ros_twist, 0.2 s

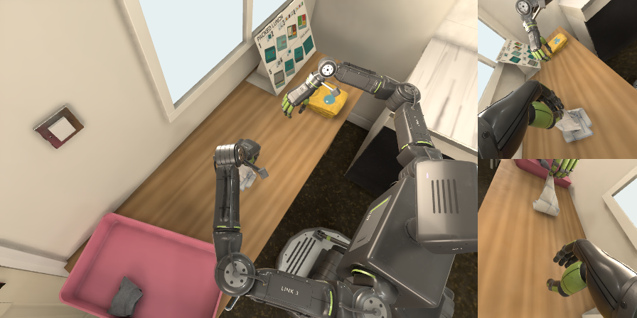R 518 -326 111, 0 0 -100, 49 87 0, 37, tips 15 21 125, 21 73 126, 4 73 126, -12 73 121, -28 75 109. L 514 12 170, 3 -1 -100, -7 100 -1, 0, tips 14 -43 123, 21 -55 125, 4 -53 124, -12 -50 122, -28 -51 109. Base. Camera 275 387 980, 30 -39 -87, -80 -60 -1

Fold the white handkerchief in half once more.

right_twist: {linear: {x: 0.000, y: 0.000, z: 0.000}, angular: {x: 0.00, y: 0.00, z: 0.00}}
right_gripper: {position: 0.037}
right_thumb: {thumb_x: 0.000, thumb_y: 0.000, thumb_z: 0.000}
right_index: {index_x: 0.000, index_y: 0.000, index_z: 0.000}
right_middle: {middle_x: 0.000, middle_y: 0.000, middle_z: 0.000}
right_ring: {ring_x: 0.000, ring_y: 0.000, ring_z: 0.000}
right_little: {little_x: 0.000, little_y: 0.000, little_z: 0.000}
left_twist: {linear: {x: -0.002, y: 0.024, z: 0.124}, angular: {x: -0.05, y: 0.08, z: 0.31}}
left_gripper: {position: 0.000}
left_thumb: {thumb_x: 0.000, thumb_y: 0.000, thumb_z: 0.000}
left_index: {index_x: 0.000, index_y: 0.000, index_z: 0.000}
left_middle: {middle_x: 0.000, middle_y: 0.000, middle_z: 0.000}
left_ring: {ring_x: 0.000, ring_y: 0.000, ring_z: 0.000}
left_little: {little_x: 0.000, little_y: 0.000, little_z: 0.000}
cmd_vel: {linear: {x: 0.000, y: 0.000}, angular: {z: 0.00}}
